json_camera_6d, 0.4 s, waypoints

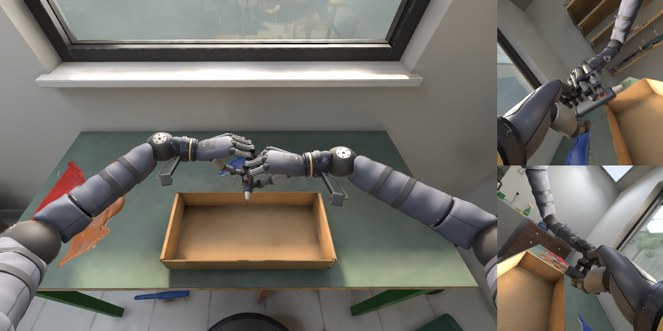R 6 43 572, -71 45 54, -70 -45 -55, 15, tips 17 34 126, 23 66 124, 4 62 121, -10 40 66, -21 39 59. L -6 5 606, 71 45 54, -71 46 54, 42, tips 15 -19 124, 21 -77 125, 4 -75 125, -13 -75 122, -27 -77 110. Base. Head 0 50. Camera 1421, 0 -64 -77
{"right": {"position": [0.006, 0.043, 0.572], "rotation": [0.000, 0.770, -0.638, -0.703, -0.454, -0.548], "gripper": 0.015, "thumb": [0.017, 0.034, 0.126], "index": [0.023, 0.066, 0.124], "middle": [0.004, 0.062, 0.121], "ring": [-0.010, 0.040, 0.066], "little": [-0.021, 0.039, 0.059]}, "left": {"position": [-0.006, 0.005, 0.606], "rotation": [0.005, 0.764, -0.645, -0.707, 0.459, 0.538], "gripper": 0.042, "thumb": [0.015, -0.019, 0.124], "index": [0.021, -0.077, 0.125], "middle": [0.004, -0.075, 0.125], "ring": [-0.013, -0.075, 0.122], "little": [-0.027, -0.077, 0.110]}, "base": [0.000, 0.000, 0.000], "head": [-0.002, 0.874]}

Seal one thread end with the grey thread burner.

{"right": {"position": [0.004, 0.040, 0.576], "rotation": [-0.016, 0.776, -0.630, -0.744, -0.430, -0.512], "gripper": 0.000, "thumb": [0.018, 0.066, 0.113], "index": [0.022, 0.052, 0.119], "middle": [0.005, 0.050, 0.115], "ring": [-0.010, 0.040, 0.067], "little": [-0.021, 0.039, 0.060]}, "left": {"position": [-0.059, -0.018, 0.575], "rotation": [0.040, 0.765, -0.642, -0.715, 0.471, 0.516], "gripper": 0.042, "thumb": [0.015, -0.019, 0.124], "index": [0.022, -0.076, 0.126], "middle": [0.004, -0.076, 0.125], "ring": [-0.013, -0.075, 0.122], "little": [-0.027, -0.077, 0.110]}, "base": [0.000, 0.000, 0.000], "head": [-0.003, 0.874]}
